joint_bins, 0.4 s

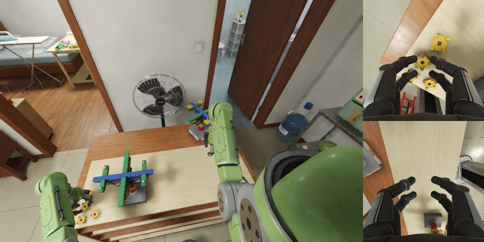R joints 25 -28 92 46 124 143 -65, 434 -358 1050, 0 1 -100, -96 27 0, 32, tips 19 -24 147, 18 24 147, -18 24 147, -18 -24 147. L joints 16 0 52 34 33 -104 128, 519 321 865, -1 0 -100, 35 -93 0, 25, tips 18 20 147, 18 -20 146, -18 -20 147, -18 20 147. Torso joints 832. Base. Head -25 45. Camera 107 -35 1682, 64 -30 -70, -42 -91 0

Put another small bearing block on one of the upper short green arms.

128 127 129 128 128 128 128 64 128 128 128 128 128 128 128 128 128 128 128 128 128 132 118 126 121 142 122 50 128 128 128 128 128 128 128 128 128 128 128 128 128 128 128 128 128 128
